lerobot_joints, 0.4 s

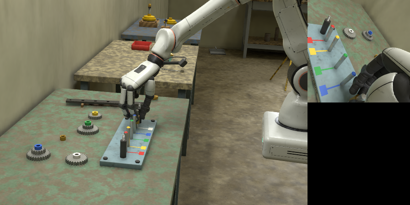R joints -5 19 110 41 36 -89, 633 154 69, 0 0 -100, 70 71 0, 10, tips 22 48 176, 33 78 177, 9 82 178, -14 60 81, -31 59 73. Torso joints 497. Base. Camera 272 1616 628, 19 -93 -32, -97 -22 5
{"j1.pos": -4.9, "j2.pos": 19.0, "j3.pos": 110.1, "j4.pos": 41.1, "j5.pos": 35.8, "j6.pos": -89.5, "grip.pos": 8, "thumb_x.pos": 21.9, "thumb_y.pos": 48.3, "thumb_z.pos": 176.5, "index_x.pos": 32.7, "index_y.pos": 78.0, "index_z.pos": 177.0, "middle_x.pos": 8.7, "middle_y.pos": 82.1, "middle_z.pos": 178.4, "ring_x.pos": -13.9, "ring_y.pos": 60.1, "ring_z.pos": 80.8, "little_x.pos": -30.7, "little_y.pos": 58.6, "little_z.pos": 73.3, "t1.pos": 497.3, "forward.pos": 0.0, "left.pos": 0.0, "turn_left.pos": 0.0}

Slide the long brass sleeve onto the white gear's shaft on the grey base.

{"j1.pos": -4.8, "j2.pos": 19.9, "j3.pos": 110.6, "j4.pos": 43.2, "j5.pos": 34.8, "j6.pos": -91.4, "grip.pos": 0, "thumb_x.pos": 20.1, "thumb_y.pos": 51.8, "thumb_z.pos": 175.4, "index_x.pos": 32.7, "index_y.pos": 78.4, "index_z.pos": 177.0, "middle_x.pos": 9.1, "middle_y.pos": 76.1, "middle_z.pos": 175.4, "ring_x.pos": -15.0, "ring_y.pos": 61.2, "ring_z.pos": 79.7, "little_x.pos": -30.8, "little_y.pos": 59.5, "little_z.pos": 73.0, "t1.pos": 497.2, "forward.pos": 0.0, "left.pos": 0.0, "turn_left.pos": 0.0}
